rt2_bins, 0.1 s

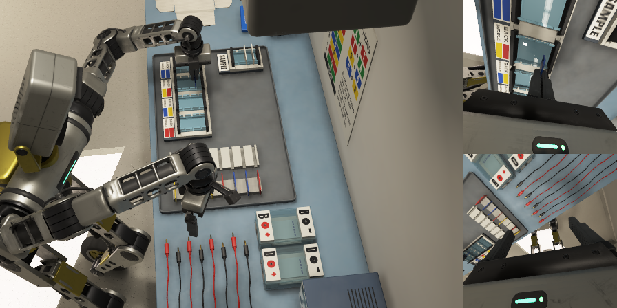R 489 -44 332, 0 0 -100, 0 -100 0, 110. L 263 542 97, 1 -1 -100, 92 39 0, 2. Base. Camera 748 -671 1559, -16 54 -83, 96 29 0

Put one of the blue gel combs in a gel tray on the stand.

0 128 128 128 128 128 128 0 122 145 128 128 128 128 255 128 128 128
